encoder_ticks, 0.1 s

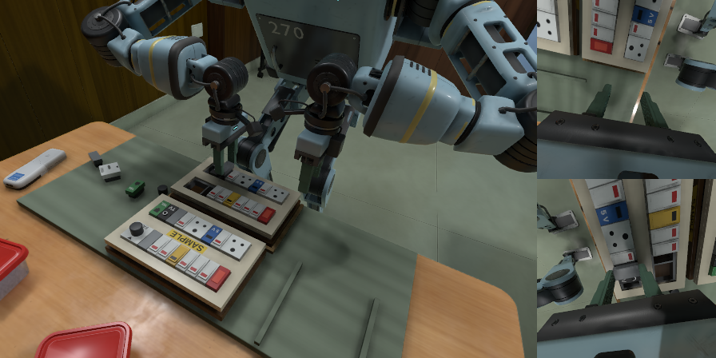R joints 101 25 -93 119 59 -90 5, 382 -57 90, 0 0 -100, 100 0 0, 42. L joints 99 43 -81 131 65 -95 -5, 388 153 144, 0 0 -100, -100 0 0, 52. Torso joints 181. Base. Camera 869 272 519, -72 -31 -62, -47 88 9
3196,2333,994,3400,2723,1027,2099,42,3177,2536,1128,3539,2787,965,1992,52,181,0,0,2048

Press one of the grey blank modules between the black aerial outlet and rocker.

3199,2333,977,3392,2718,1044,2100,31,3178,2536,1128,3540,2788,965,1993,52,181,0,0,2048
